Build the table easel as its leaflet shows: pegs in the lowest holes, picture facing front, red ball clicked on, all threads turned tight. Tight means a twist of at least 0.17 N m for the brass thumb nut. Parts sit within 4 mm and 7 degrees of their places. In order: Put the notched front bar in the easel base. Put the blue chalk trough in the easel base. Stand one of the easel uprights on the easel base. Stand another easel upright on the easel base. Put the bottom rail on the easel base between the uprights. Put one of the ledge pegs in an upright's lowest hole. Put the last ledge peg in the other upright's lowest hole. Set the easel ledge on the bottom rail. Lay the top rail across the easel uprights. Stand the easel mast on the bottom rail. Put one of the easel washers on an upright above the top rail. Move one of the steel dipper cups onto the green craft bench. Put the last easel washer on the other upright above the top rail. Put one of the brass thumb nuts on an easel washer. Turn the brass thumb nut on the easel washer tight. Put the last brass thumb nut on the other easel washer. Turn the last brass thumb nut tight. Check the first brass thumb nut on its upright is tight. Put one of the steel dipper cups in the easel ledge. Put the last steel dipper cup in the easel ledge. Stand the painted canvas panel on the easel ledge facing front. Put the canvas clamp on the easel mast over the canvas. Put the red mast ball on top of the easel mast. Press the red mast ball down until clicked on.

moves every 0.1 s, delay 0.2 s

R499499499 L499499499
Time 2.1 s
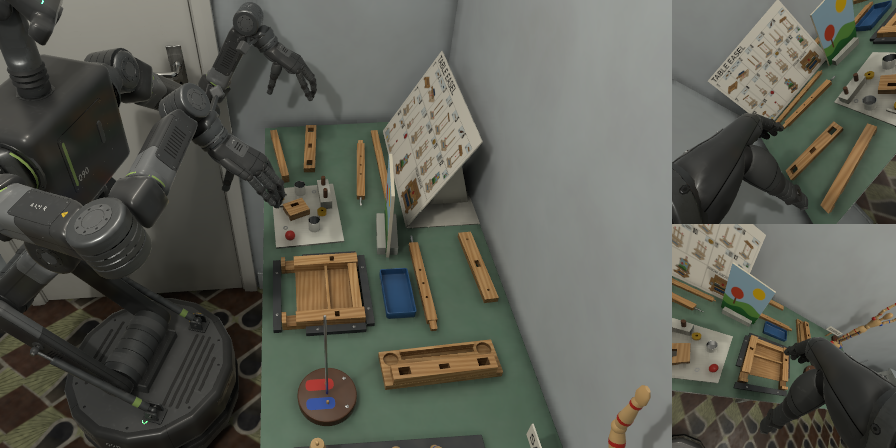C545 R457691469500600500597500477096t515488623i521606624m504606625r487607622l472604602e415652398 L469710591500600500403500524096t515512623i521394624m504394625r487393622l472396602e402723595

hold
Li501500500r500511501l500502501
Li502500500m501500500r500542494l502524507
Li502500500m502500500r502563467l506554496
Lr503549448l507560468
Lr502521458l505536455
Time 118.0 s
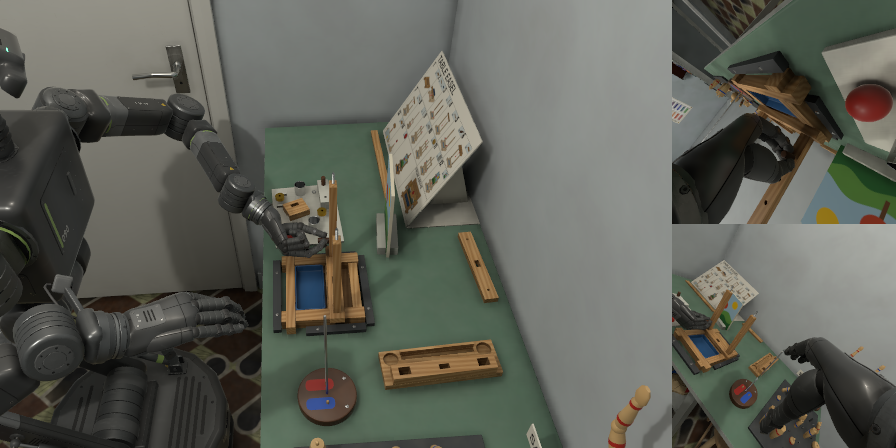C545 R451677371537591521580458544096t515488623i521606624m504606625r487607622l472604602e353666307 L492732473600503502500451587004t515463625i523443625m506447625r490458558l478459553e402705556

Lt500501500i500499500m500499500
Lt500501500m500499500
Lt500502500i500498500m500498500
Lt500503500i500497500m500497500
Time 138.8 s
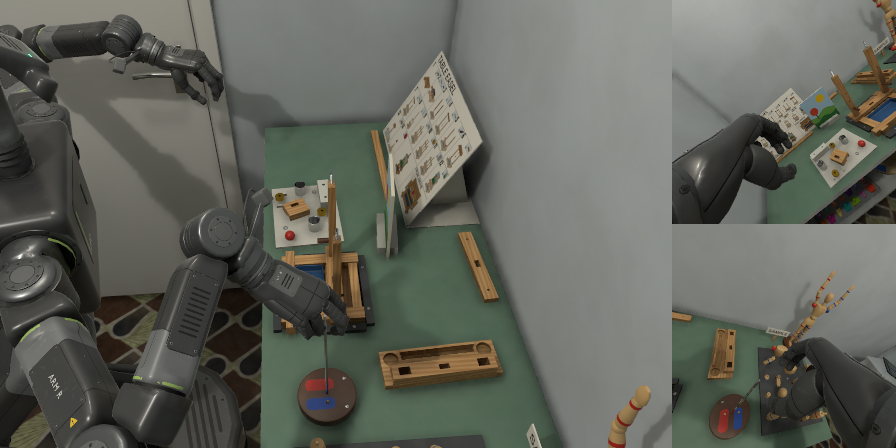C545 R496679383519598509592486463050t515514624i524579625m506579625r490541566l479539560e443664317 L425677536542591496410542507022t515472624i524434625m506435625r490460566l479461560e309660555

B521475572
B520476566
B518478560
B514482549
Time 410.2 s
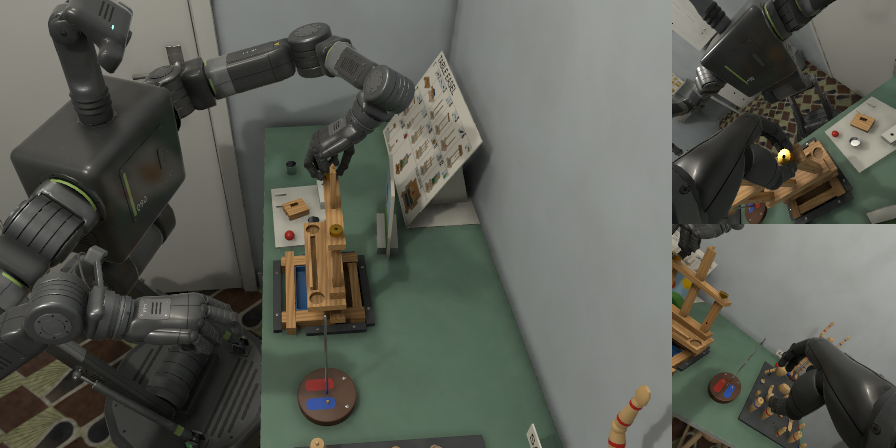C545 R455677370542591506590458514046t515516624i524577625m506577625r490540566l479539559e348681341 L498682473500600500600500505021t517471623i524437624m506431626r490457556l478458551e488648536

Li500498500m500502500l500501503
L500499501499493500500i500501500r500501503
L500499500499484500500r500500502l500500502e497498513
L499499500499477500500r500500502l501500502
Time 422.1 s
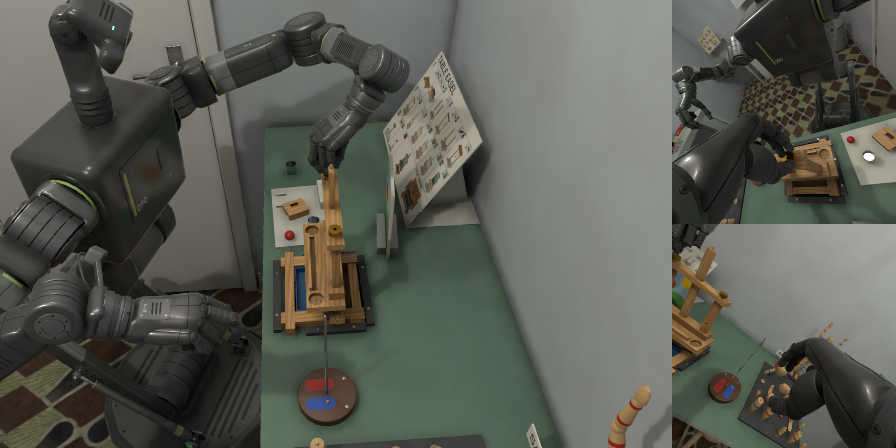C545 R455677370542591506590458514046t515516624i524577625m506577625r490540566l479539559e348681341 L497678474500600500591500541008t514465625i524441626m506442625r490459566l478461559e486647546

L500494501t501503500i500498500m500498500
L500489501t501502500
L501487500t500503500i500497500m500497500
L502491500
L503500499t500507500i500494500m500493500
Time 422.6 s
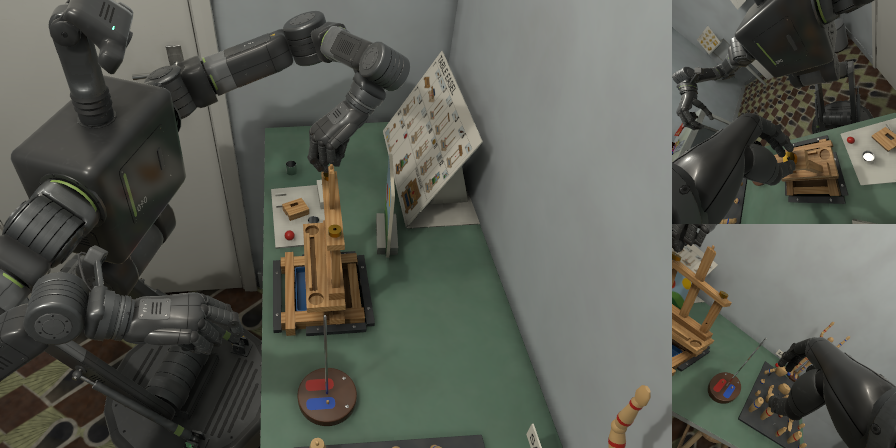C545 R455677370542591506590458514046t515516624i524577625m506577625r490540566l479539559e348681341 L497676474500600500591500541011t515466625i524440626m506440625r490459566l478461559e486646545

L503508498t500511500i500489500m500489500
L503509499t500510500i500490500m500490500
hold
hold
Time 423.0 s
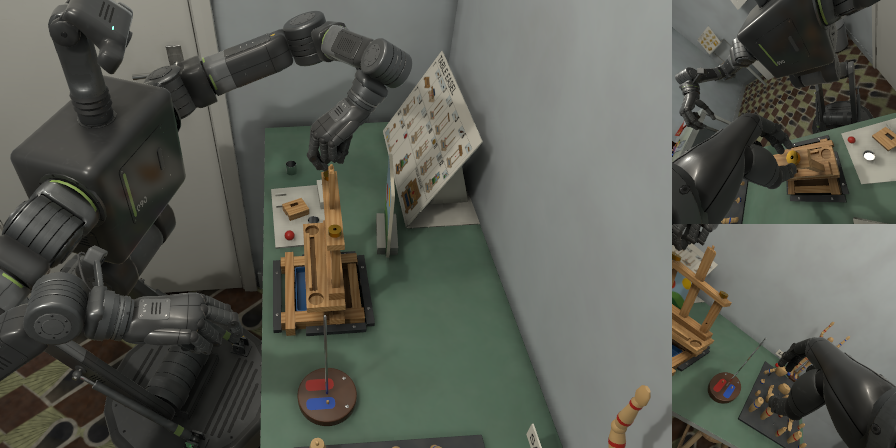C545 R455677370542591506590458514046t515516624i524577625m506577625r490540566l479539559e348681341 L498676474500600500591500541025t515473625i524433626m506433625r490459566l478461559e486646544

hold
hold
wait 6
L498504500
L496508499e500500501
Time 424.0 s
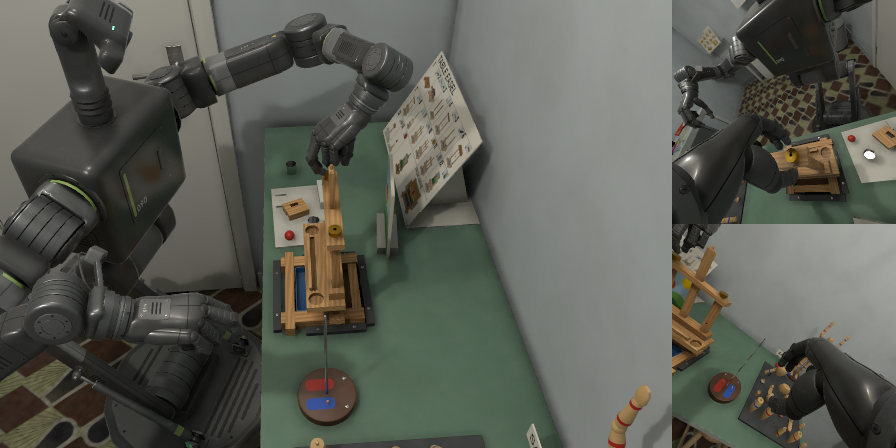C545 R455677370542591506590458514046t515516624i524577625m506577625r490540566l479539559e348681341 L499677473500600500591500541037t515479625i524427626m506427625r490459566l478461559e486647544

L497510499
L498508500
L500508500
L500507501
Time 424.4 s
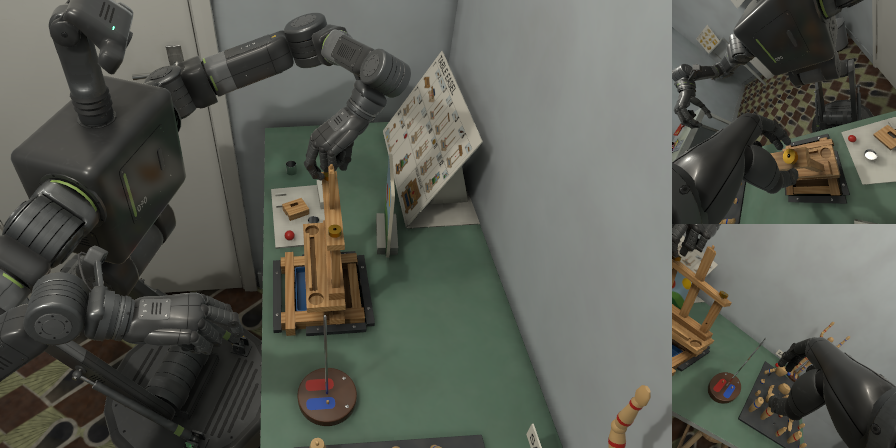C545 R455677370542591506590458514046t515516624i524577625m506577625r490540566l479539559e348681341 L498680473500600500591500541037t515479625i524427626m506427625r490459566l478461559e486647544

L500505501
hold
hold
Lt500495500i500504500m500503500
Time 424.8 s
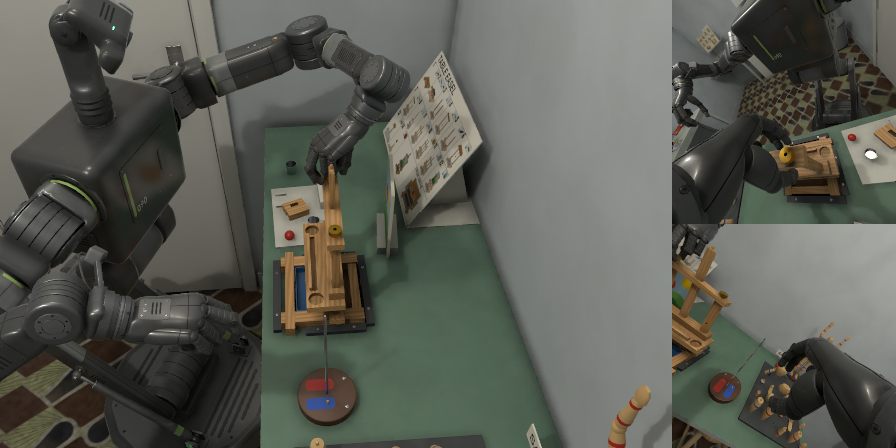C545 R455677370542591506590458514046t515516624i524577625m506577625r490540566l479539559e348681341 L498683473500600500591500541037t515479625i524427626m506427625r490459566l478461559e486648545

Lt500490500i500510500m500508500
Lt500493500i500512500m500512500
Lt500494500i499507500m500505500
Lt500495500i499500500m500505500
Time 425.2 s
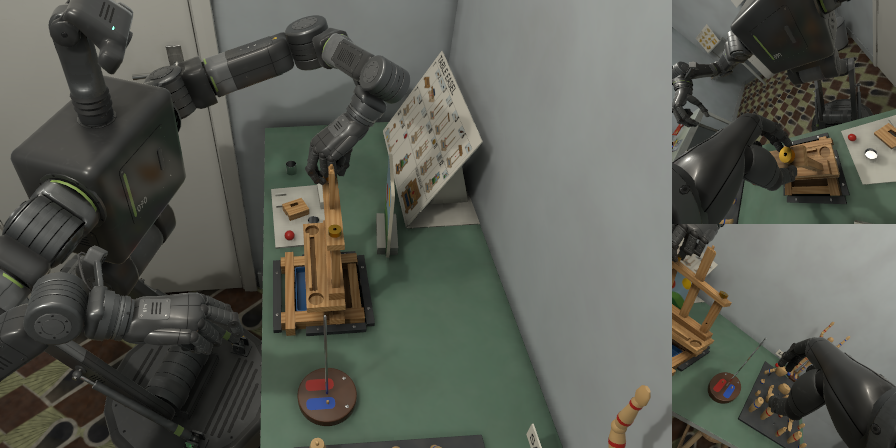C545 R455677370542591506590458514046t515516624i524577625m506577625r490540566l479539559e348681341 L498683473500600500591500541024t515473625i524434626m506433625r490459566l478461559e487649545

Lt501494498i499503499m500501499
Lt501490497i499507498m500504498r500500497l501499498
Lt501489496i499509497m500505497
Lr500500497l501499497
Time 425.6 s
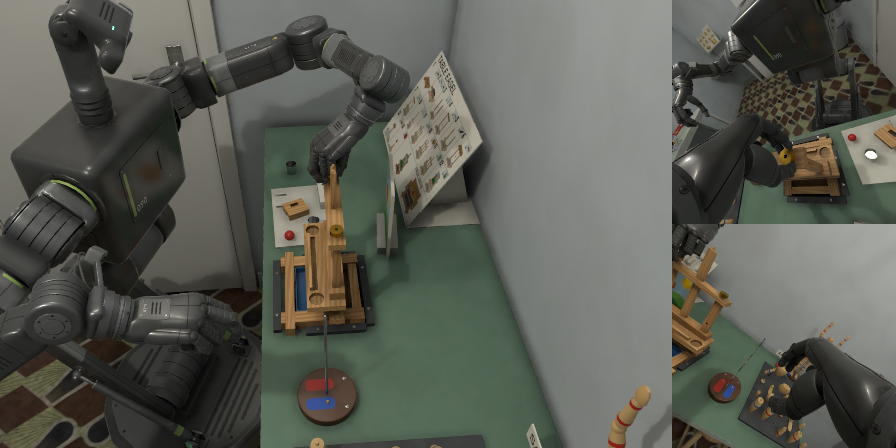C545 R455677370542591506590458514046t515516624i524577625m506577625r490540566l479539559e348681341 L498683473500600500591500541018t515470625i524437626m506436626r490459566l478461559e486649545

Lt501487497i499508498m499507498r500500497
Lt501487496l500500498
Lr500500497l500500498
Lt502486496i498508498l500500498
Li498508497r500499497l500499498
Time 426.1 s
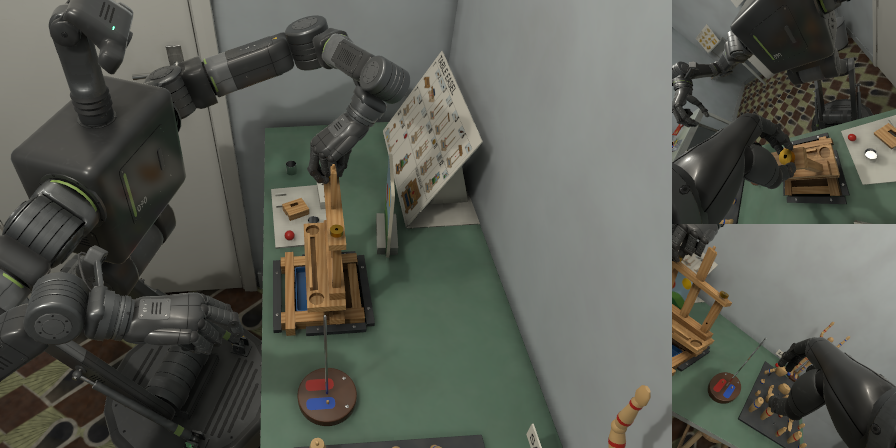C545 R455677370542591506590458514046t515516624i524577625m506577625r490540566l479539559e348681341 L498683473500600500591500541016t515469624i524439626m506437625r490459561l479460555e487649545

Lt501493499i499504499m500503499r500500499l500500499
Lt499500500i501500500m501500500r500500501l500500501
Lt500501500i500499500m500499500
Lt500501500i500498500m500498500
Lt500502500i500498500m499498500r500500501
Lt500502500i500497500m500497500
Lt500505500i500492500m500495500r500500502l501501502
Lt501504500i499494500l501502503
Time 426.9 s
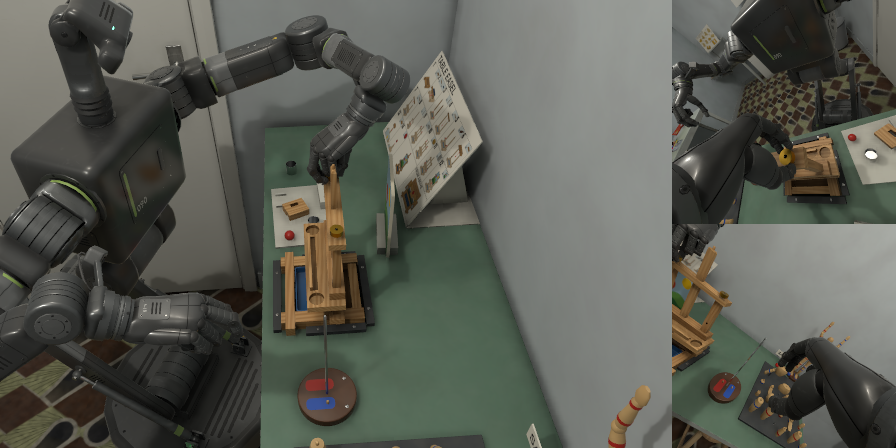C545 R455677370542591506590458514046t515516624i524577625m506577625r490540566l479539559e348681341 L498683473500600500591500541021t514472625i524436626m506435626r490459560l478459554e487649545

Lr500501503l501501504
Li500500499m501499500r500500502l500500502
Lr500500502l500500502
Lr500500502
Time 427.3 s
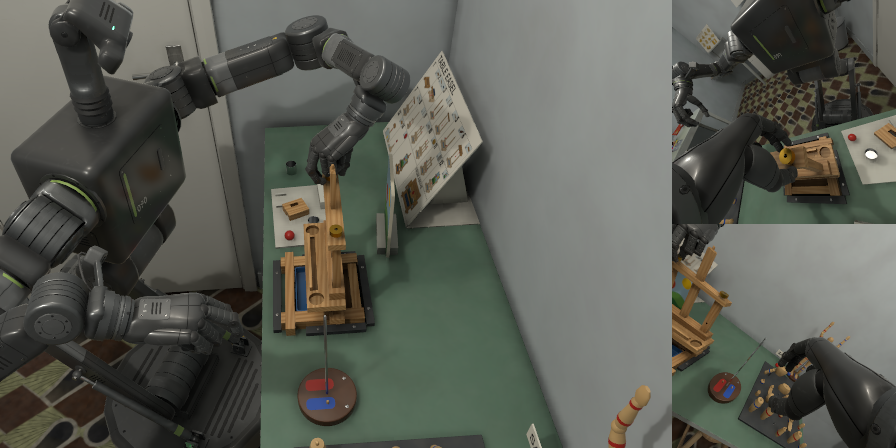C545 R455677370542591506590458514046t515516624i524577625m506577625r490540566l479539559e348681341 L498683472500600500591500541031t515476625i524429626m506430626r490460563l479461557e487649545

L500499502500496501500t500496499i500501500m500502499r500500502
L501499502500488501500t501490498i499504500m500505499r500499500l500500499
L502499503499486500500t500495500i500504500m500505500r500500501l501500500
Lt500493500i500508500m500509500l500500501
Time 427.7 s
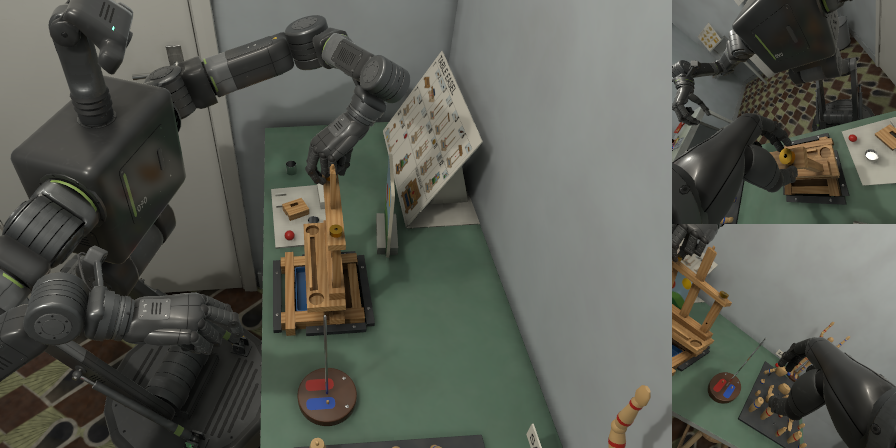C545 R455677370542591506590458514046t515516624i524577625m506577625r490540566l479539559e348681341 L498683473500600500590500544028t515474624i524431625m506431625r490460566l479461559e486649545

L500499502500497500500t499499501i500504500m500499500
Lt500501500i499500500m500501500
Lt502487496i499505498m499507497r500500498l501500499
L501500502t503477491i498511496m499513495r500500497l501500497
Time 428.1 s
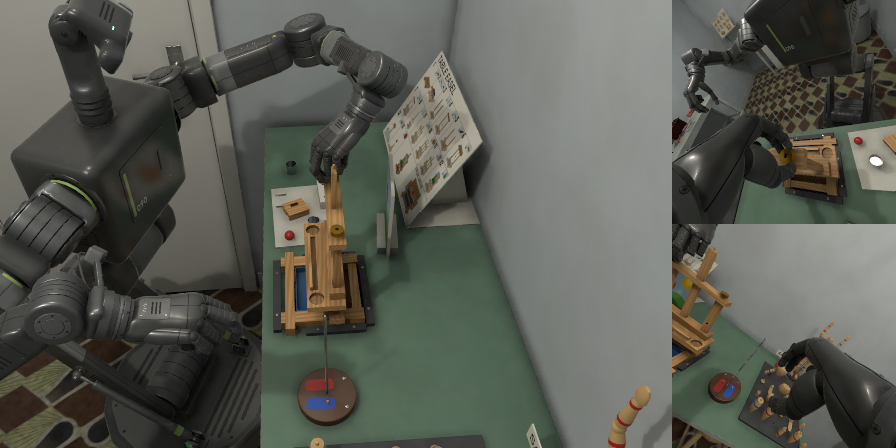C545 R455677370542591506590458514046t515516624i524577625m506577625r490540566l479539559e348681341 L498682473500600500584500554020t515470625i524436626m506435625r490460566l478461560e486649548

L501500502500503500500t502480493i499510497m500511496r500500497
L500499502500507500500t503478491i498512496m500512495r500500497l501500497
L500499502500514500500t503478492r500500497e502498490
L500499502500520500500r500500497l501499498
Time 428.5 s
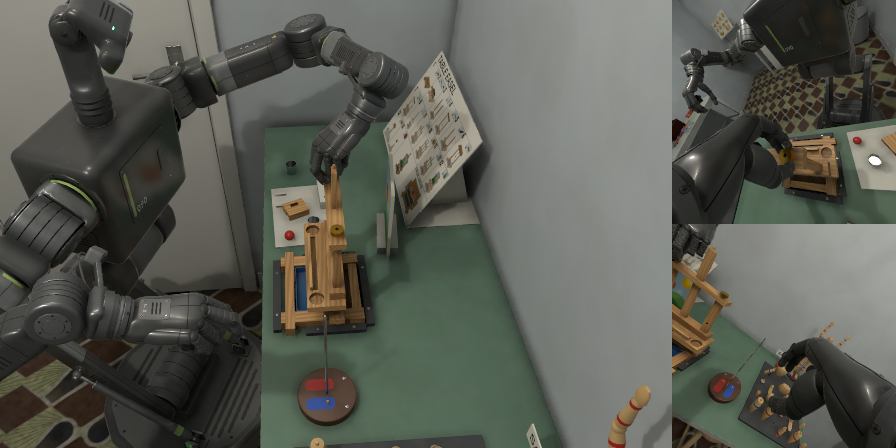C545 R455677370542591506590458514046t515516624i524577625m506577625r490540566l479539559e348681341 L498683473500600500586500552016t515467623i524436625m506436625r490460563l479461557e486649548

L501499502500524500500r500500497l500500498
L500499502500526500500t501477491i499513496m500512495l500500498
L500499502500523500500t499474488i498515495m500513494r500499497l500500498
L500499502500518500500t498471486i498516494m500513493l500499498e502497485
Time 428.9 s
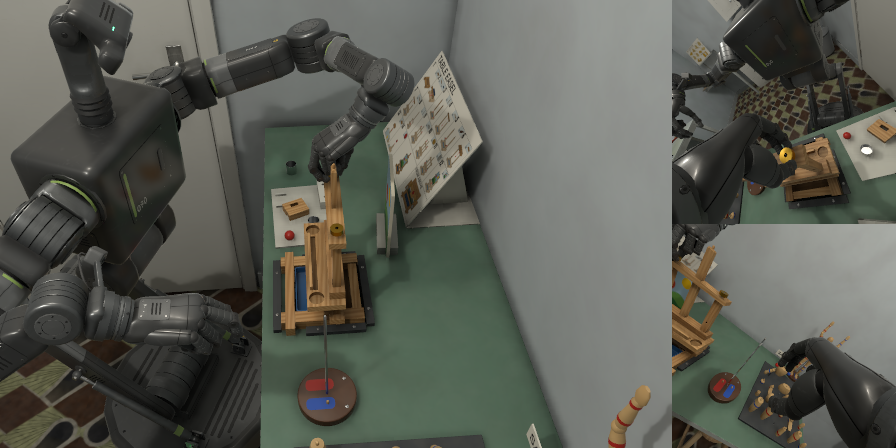C545 R455677370542591506590458514046t515516624i524577625m506577625r490540566l479539559e348681341 L499683473499600500596501527015t519467624i523436625m506438625r490460560l479461554e487649542

L500499503500512500500t496470486i497517494m500514494
Lr499499499l500499499
Lt494471486m500513494l500499499
L500499502
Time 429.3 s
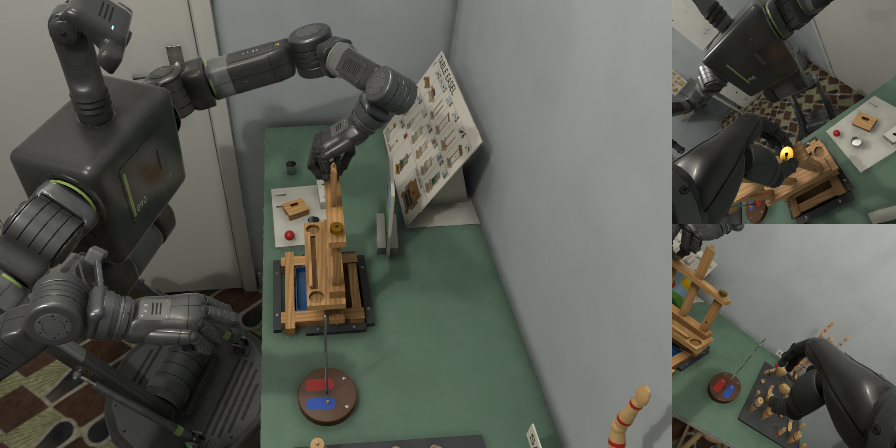C545 R455677370542591506590458514046t515516624i524577625m506577625r490540566l479539559e348680341 L499683473499600500600501505013t522466623i523436625m506439624r490459557l479460552e488649536

Lt492471486r500499499l500499499
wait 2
Lt491471486m500512494r500499499
hold
Lt490471486
hold
Lt489471486
L500499502500501499500
hold
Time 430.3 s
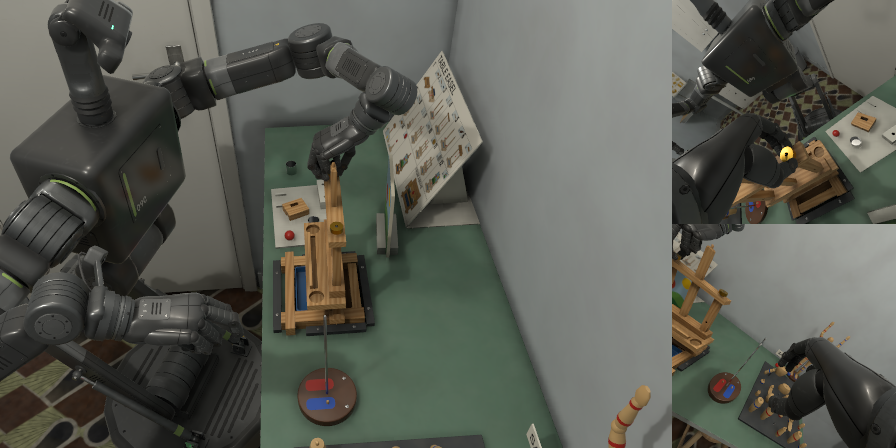C545 R455677370542591506590458514046t515516624i524577625m506577625r490540566l479539559e348680341 L499683473499600500600501505013t520466623i523435625m506439624r490457556l478458551e489649536

hold
Lt490471486
L499499501500503500500
L499499501500510500500
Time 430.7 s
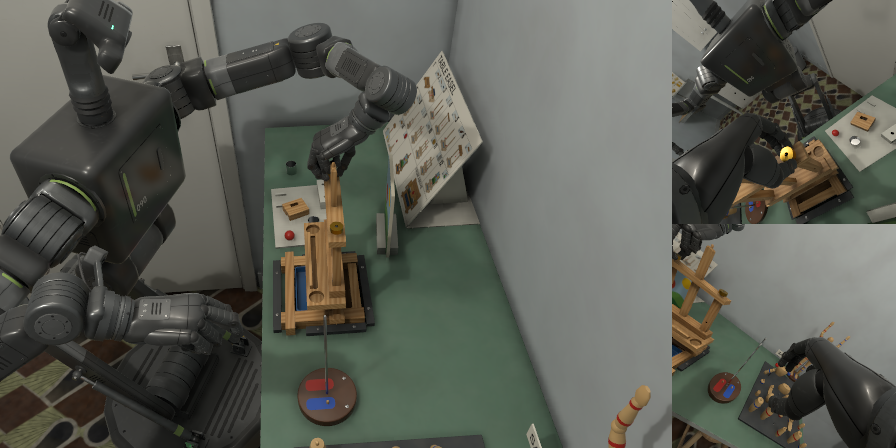C545 R455677370542591506590458514046t515516624i524577625m506577625r490540566l479539559e348680341 L499683473500600500600500505014t519466623i523435625m506439624r490457556l478458551e488649536

L499499501500513500500e500495490
L500499501500510500500t490471485
hold
hold
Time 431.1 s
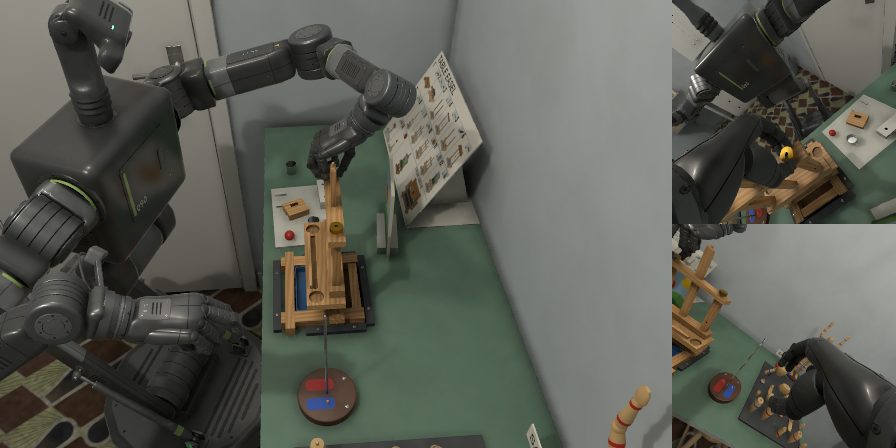C545 R455677370542591506590458514046t515516624i524577625m506577625r490540566l479539559e348680341 L499683473500600500600500494014t518466623i523435625m506439624r490457556l478458551e489648534

hold
hold
hold
Lt500475489i498518493m500511495
L500499502t516483494i498514495m499511496
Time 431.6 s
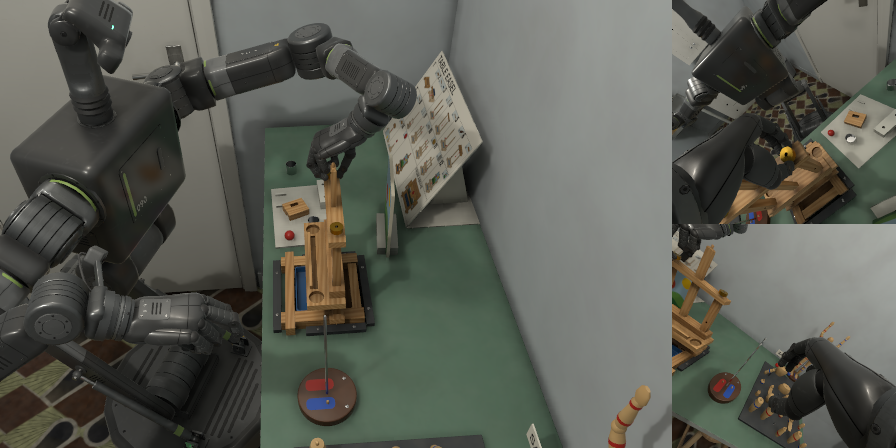C545 R455677370542591506590458514046t515516624i524577625m506577625r490540566l479539559e348680341 L499683473500600500600500493011t508464622i523436625m506440624r490457556l478458551e489647533

Lt515487496m499512495
Lt513486495i499507498m499514494
Lt510491497i500505499m499514494
Lt508497500i500502500m498512495
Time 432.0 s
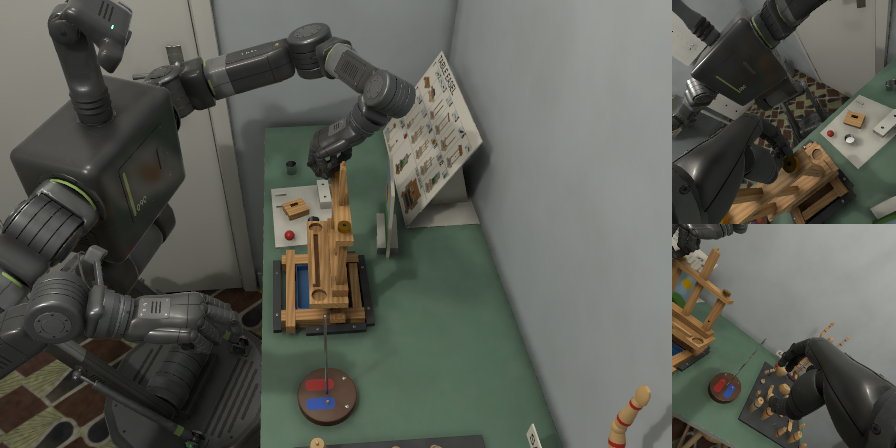C545 R455677370542591506590458514046t515516624i524577625m506577625r490540566l479539559e348680341 L498683474500600500600500492000t507448616i522450621m507442624r490457556l478458551e489647533

Lt507502502i500499501m497510496
Lt507505504i500497502m498508498
Lt506507504i501497502m499506498
Lt505510504i501496501m500503498r500500501
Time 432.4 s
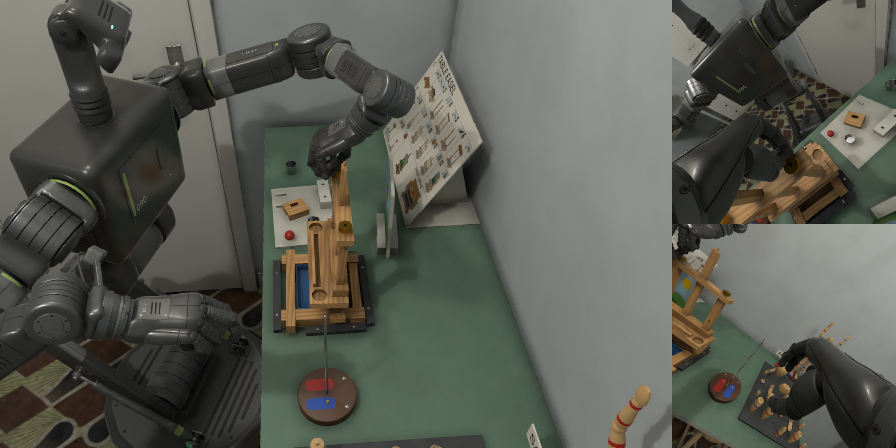C545 R455677370542591506590458514046t515516624i524577625m506577625r490540566l479539559e348681341 L498682473500600500600500492000t510449618i522449623m507442626r490457556l478458551e489647533

Ll501500501
L502501502t505517506i501494502m500500499r500502509l501502508
L502499502t505519506
Lt506520506
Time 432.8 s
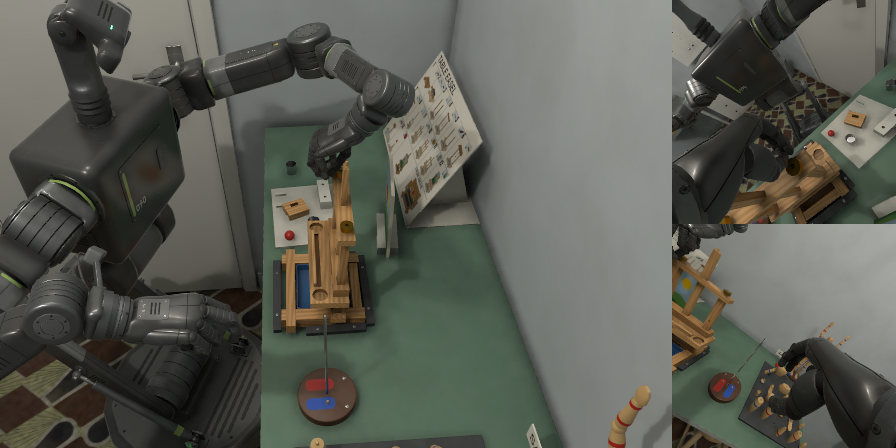C545 R454677370542591506590458514046t515516624i524577625m506577625r490540566l479539559e348680341 L498682473500600500600500491000t512452620i523445624m507442626r490458557l478458552e489647533

Lt505516504l500501502
Lt504511502r500500502
L500500501500500500500t503508501l500500501
Lt502506501
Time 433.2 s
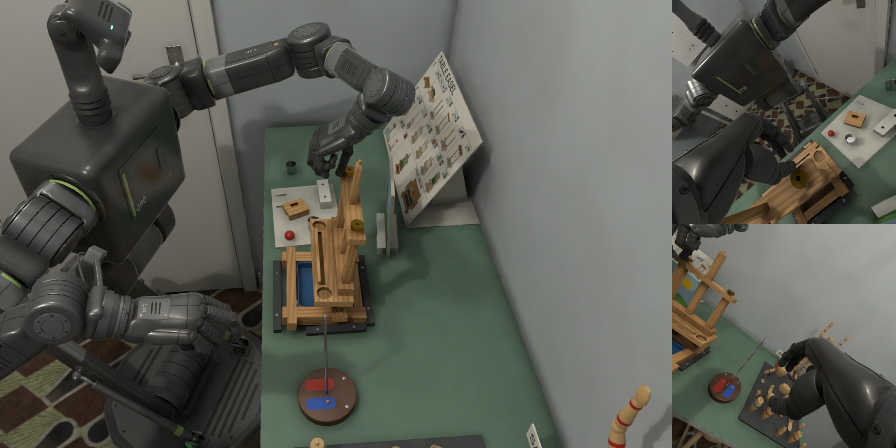C545 R455677370542591506590458514046t515516624i524577625m506577625r490540566l479539559e348680341 L498681473500600500600500491011t516468625i524441626m507442625r490459565l479461559e488647533

hold
L501500501t501503501
Lt501502500
Lt500501500
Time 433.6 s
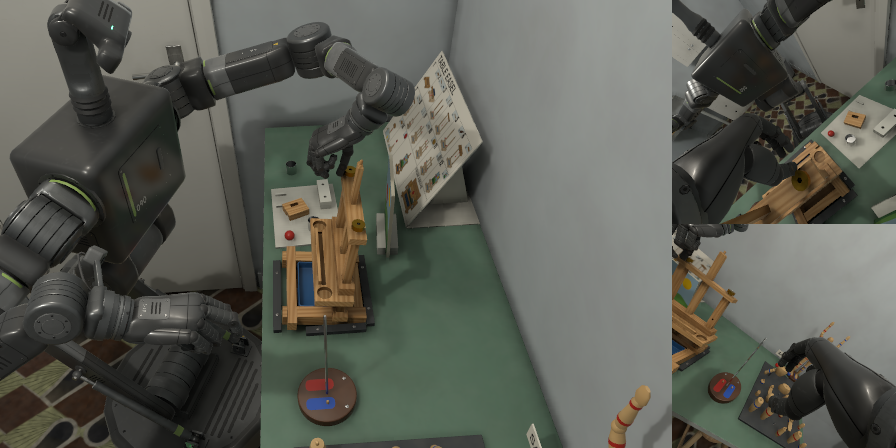C545 R455677370542591506590458514046t515516624i524577625m506577625r490540566l479539559e348680341 L498681473500600500600500491013t517470626i524441626m507442625r490459566l479461560e488647533

Lt500501500
Lt499501500
hold
Lt499501500
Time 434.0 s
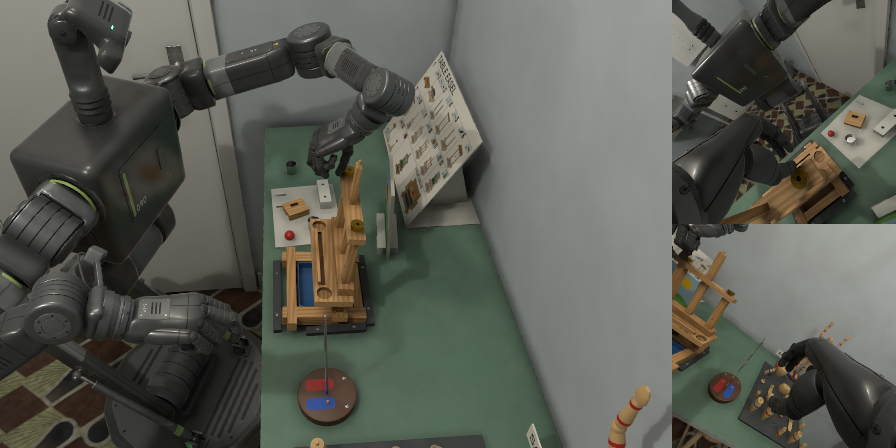C545 R455677370542591506590458514046t515516624i524577625m506577625r490540566l479539559e348680341 L498681473500600500600500491010t517467625i524441626m507442625r490459566l479461560e488647533

hold
hold
L498500501t499502501
L495500501
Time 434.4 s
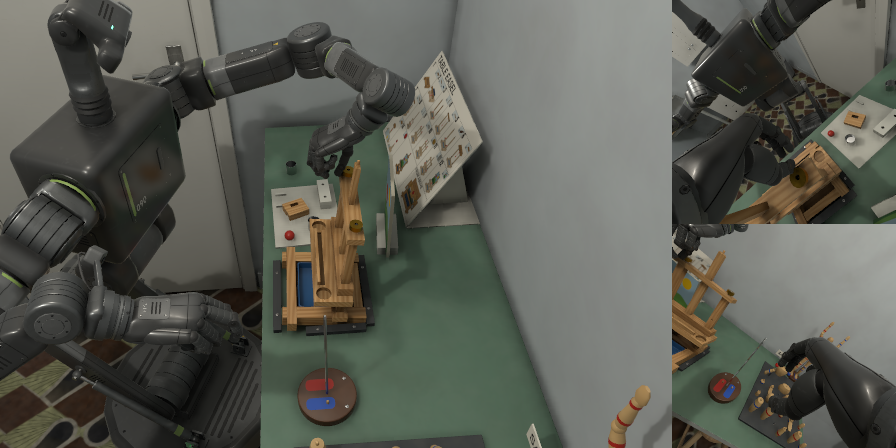C545 R455677370542591506590458514046t515516624i524577625m506577625r490540566l479539559e348680341 L498681473500600500600500491008t516465624i524441626m507442625r490459566l479461560e488647533

L492500501
L492500500t499503501
L492500500
L493499501
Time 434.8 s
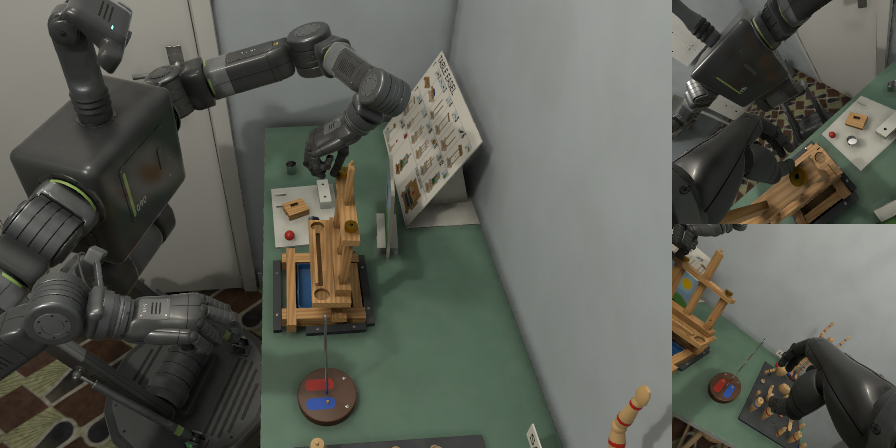C545 R455677370542591506590458514046t515516624i524577625m506577625r490540566l479539559e348680341 L496682473500600500600500491007t515464624i524441626m507442625r490459566l479461560e488647534

L493499501
L493500501
L492500500t500505501
L492500500t500505500
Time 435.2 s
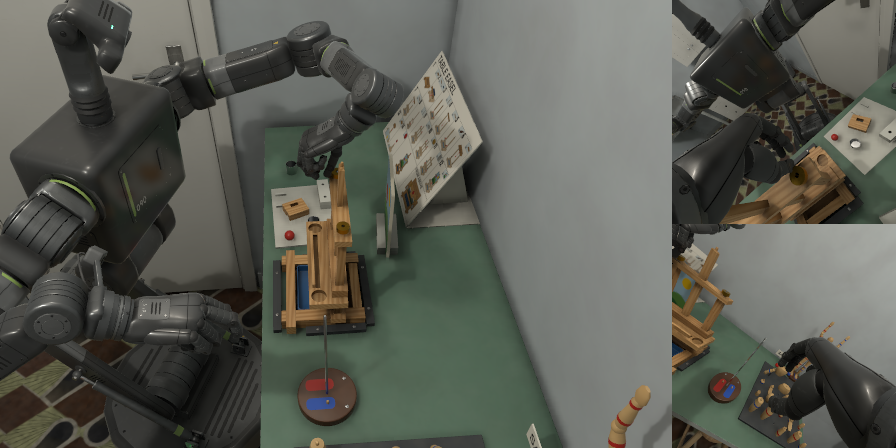C545 R455677370542591506590458514046t515516624i524577625m506577625r490540566l479539559e348680341 L493682473500600500600500491007t514464625i524441626m507442625r490459566l479461560e488647535

L492500500
L492499501
L493495501t500501500
L495490501t500498500e498492500
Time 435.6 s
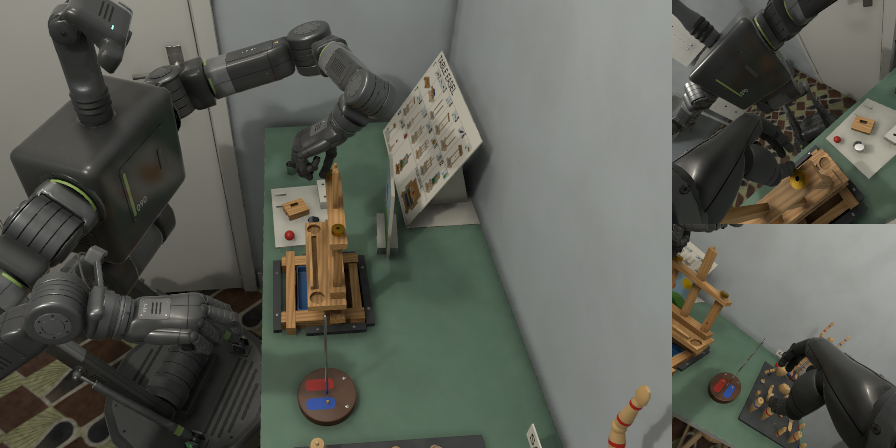C545 R455677370542591506590458514046t515516624i524577625m506577625r490540566l479539559e348680341 L490682472500600500600500491011t514468625i524441626m507442625r490459566l479461560e488647536

L497485501
L498483501t501497500
L499488501
Lt500499500
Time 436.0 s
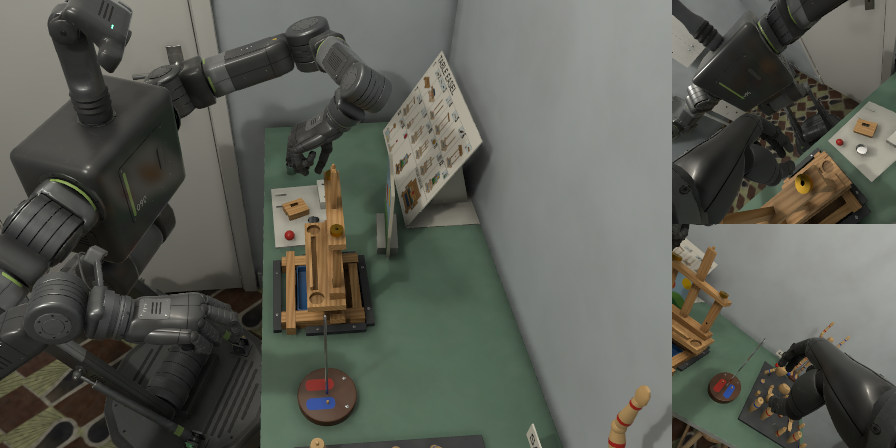C545 R455677370542591506590458514046t515516624i524577625m506577625r490540566l479539559e348680341 L488678472500600500600500491009t515466625i524441626m507442625r490459566l479461560e488645536

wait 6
L500499501
L501499501500497500500t500501500i500499500m500498500
L502499501500490500500
L504500502500484500500t500502500i500498500m500498500
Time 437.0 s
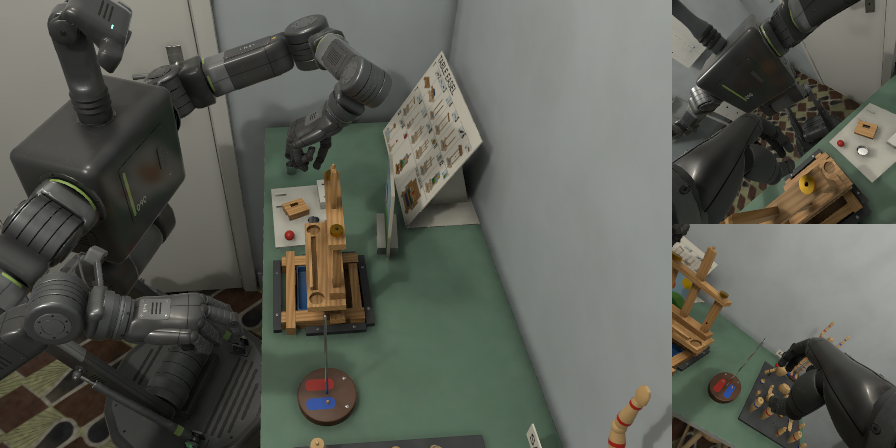C545 R455677370542591506590458514046t515516624i524577625m506577625r490540566l479539559e348680341 L488676472500600500600500491008t515465625i524441626m507442625r490459566l479461560e487644536

L504500502499481500500e497498514
L504500502499481500500t500502500i500498500m500498500e496497515
L504499502500480500500t500502500
L504499501500480500500t500503500i500498500m500497500
